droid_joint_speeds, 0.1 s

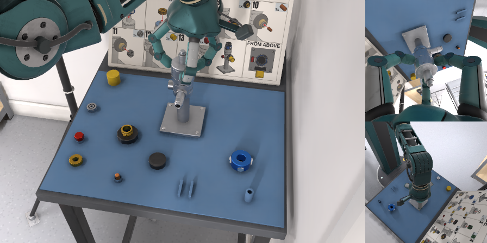R joints 25 40 56 -8 -72 -162, 553 -224 139, -18 16 -97, -71 66 24, 43, tips 0 -33 138, 23 13 137, -25 14 137. Torso joints 829. Base. Camera 14 -358 613, 65 16 -74, 23 -97 -1

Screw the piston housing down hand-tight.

[-0.04, 0.04, -0.07, -0.66, -0.32, 1.67, 0.84, 0.000, 0.051, -0.022, -0.063, -0.032, -0.040, 0.057, -0.038, -0.042, 0.000, 0.000, 0.000, 0.00]
